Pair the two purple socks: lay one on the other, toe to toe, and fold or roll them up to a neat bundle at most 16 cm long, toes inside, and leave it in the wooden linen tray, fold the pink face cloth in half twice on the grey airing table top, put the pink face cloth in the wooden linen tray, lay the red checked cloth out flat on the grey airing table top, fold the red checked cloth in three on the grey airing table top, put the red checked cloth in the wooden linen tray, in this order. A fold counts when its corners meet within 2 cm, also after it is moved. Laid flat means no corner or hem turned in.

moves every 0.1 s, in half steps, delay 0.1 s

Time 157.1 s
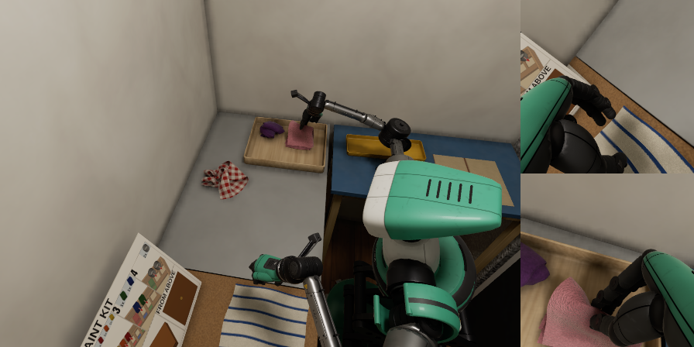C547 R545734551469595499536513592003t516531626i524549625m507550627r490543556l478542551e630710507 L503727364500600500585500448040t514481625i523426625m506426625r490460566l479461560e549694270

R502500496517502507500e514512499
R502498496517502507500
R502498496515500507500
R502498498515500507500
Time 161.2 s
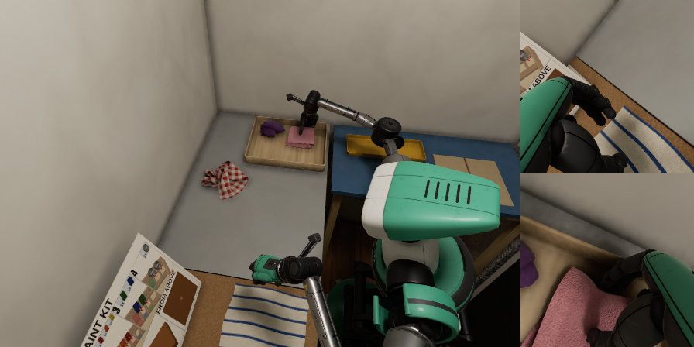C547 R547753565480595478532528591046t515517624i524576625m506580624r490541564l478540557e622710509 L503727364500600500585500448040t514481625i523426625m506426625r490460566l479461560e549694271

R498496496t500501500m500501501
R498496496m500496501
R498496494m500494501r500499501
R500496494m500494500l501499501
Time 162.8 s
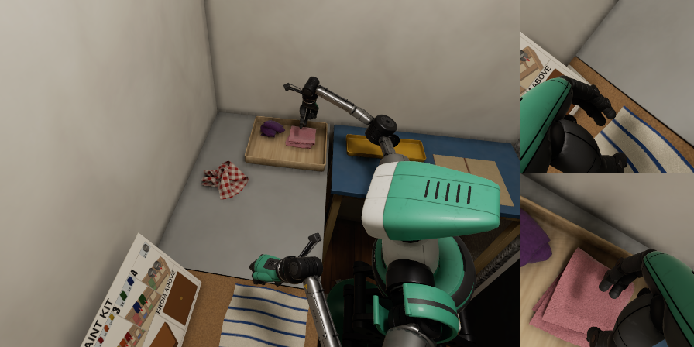C547 R544736556486593465528538588042t515518624i523576625m506575625r490540566l479539560e615707509 L503727364500600500585500448040t514481625i523426625m506426625r490460566l479461560e549694271

R500496496
hold
hold
hold
hold
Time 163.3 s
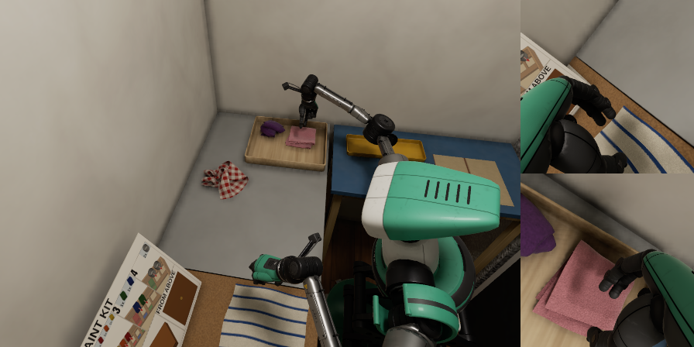C547 R544735554488591461527541587042t515518624i523576625m506575625r490540566l479539560e614706509 L503727364500600500585500448040t514481625i523426625m506426625r490460566l479461560e549694271

hold
R502502502
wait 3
Rt500499501i500501501m500499500
Rt500493501i499509502m499491497
Rt500483501i496517501m499476480
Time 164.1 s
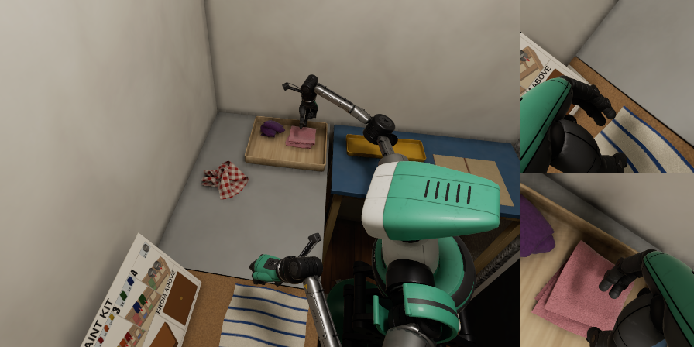C547 R544736555488591461527541587043t515517625i524577626m506575625r490540566l479539560e614706509 L503727364500600500585500448040t514481625i523426625m506426625r490460566l479461560e549694271

Rt500476499i495524499m500470459
Rt500477498i494520497m501479459
Ri495513497m501493475
Ri497505498m501498491
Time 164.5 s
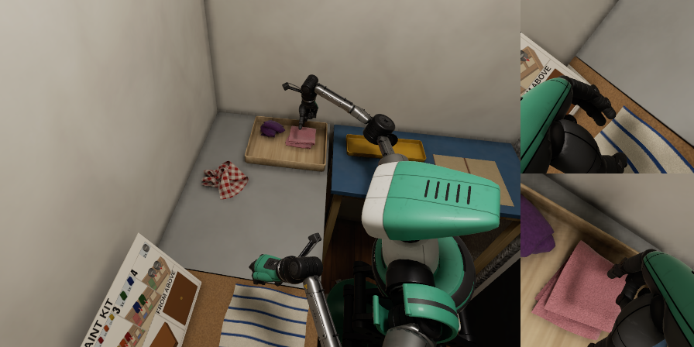C547 R544736555488591461527541587066t515491624i518602625m506544583r490540566l479539560e614706509 L503727364500600500585500448040t514481625i523426625m506426625r490460566l479461560e549694271

Rm500500494
hold
hold
R508504495506500498500t500506501i499491502
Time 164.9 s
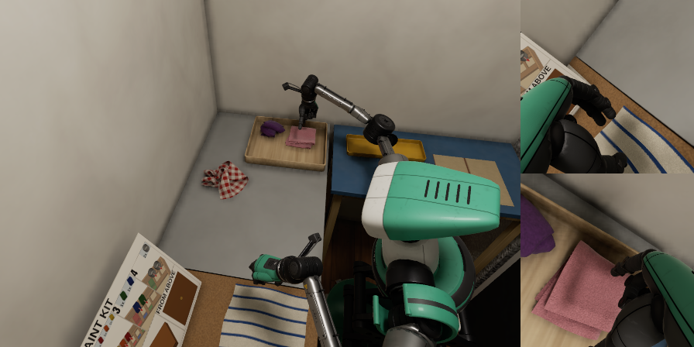C547 R544736555488591461527541587071t515488623i516606624m506544575r490540566l479539560e614706509 L503727364500600500585500448040t514481625i523426625m506426625r490460566l479461560e549694271

R515508491512498495500t500512501i499486502
R519510489514498493500t500515501i499483501
R519510489512498493500t500512500i500488500
R517512487512498493500t500512500i500489500
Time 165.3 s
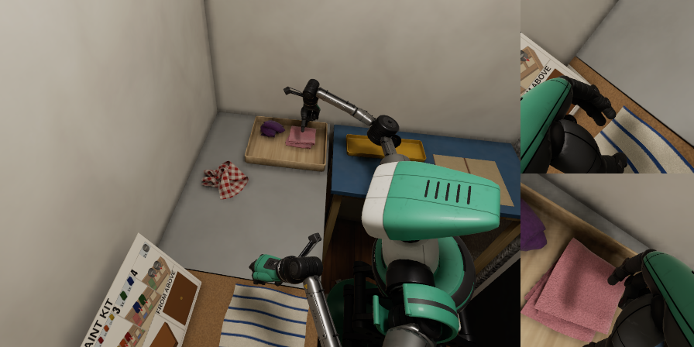C547 R548738553492595469528532590050t515502624i514589625m506544574r490540566l479539560e618707509 L503727364500600500585500448040t514481625i523426625m506426625r490460566l479461560e549694271

R517512489514498493500t500513500i500488500
R519512489514498493500t500513500i500488500
R519512489512498495500t500511500i500488500
R519512489512498495500t500509500i500495500
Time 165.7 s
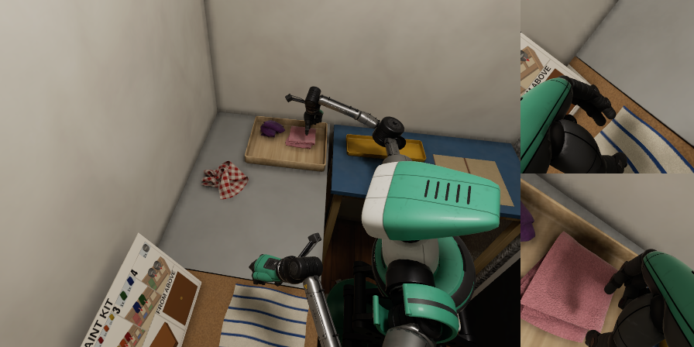C547 R552741551497598478528522594028t515516624i515576625m506543574r490540566l479539560e624709508 L503727364500600500585500448040t514481625i523426625m506426625r490460566l479461560e549694271

R517512489512498493500t500508500i500494500
R517512489512498493500t501502499i501494499
R519512489512498493500t501512497i502482496m500500497r500500498l500500498
R519510489514498493500t500501500i500498500m500501500r500501500l500501500
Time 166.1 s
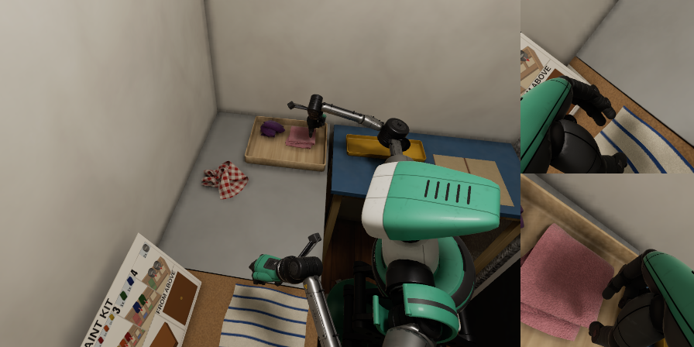C547 R556743549501599487527512595016t515524624i515568625m506543574r490540566l479539560e629710508 L503727364500600500585500448040t514481625i523426625m506426625r490460566l479461560e549694271

R519510489514498493500t501509498i501493498m500500499r500501498l500500499
R515512489512498495500t500496502i499508502m500500502r500500501l500500501
R513510491510500495500t500497501i499506501
R508504495506500498500
